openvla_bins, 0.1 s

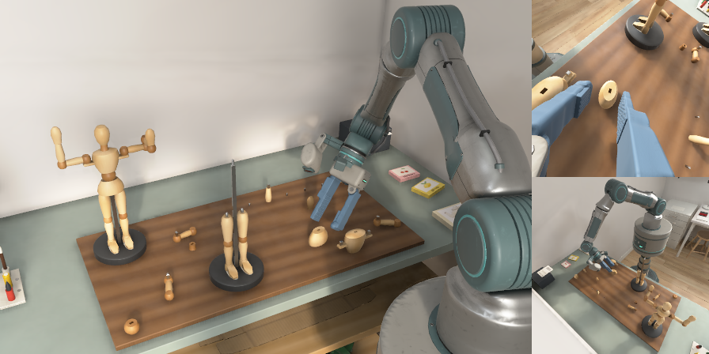R 124 94 1366, -48 88 3, -71 -41 57, 45. Camera 844, 0 -86 -51

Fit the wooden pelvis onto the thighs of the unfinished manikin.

128 128 128 128 128 128 126
